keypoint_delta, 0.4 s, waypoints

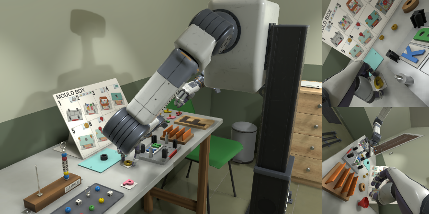R 96 419 1387, -56 83 1, -50 -33 -80, 15, tips 15 32 125, 24 61 125, 6 62 125, -10 40 66, -22 39 60. L -129 555 1043, -15 97 -18, 76 0 -65, 29, tips 15 -16 125, 15 -77 126, 7 -43 74, -10 -40 66, -21 -39 60. Base. Camera 574, 0 30 95, 100 -1 0

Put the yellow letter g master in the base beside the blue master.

Rt500500500i500500500m500500500r500500500l500500501 L500506500495500503502499497t500500500i500500500m500500499r500500499l500500500 B500500500
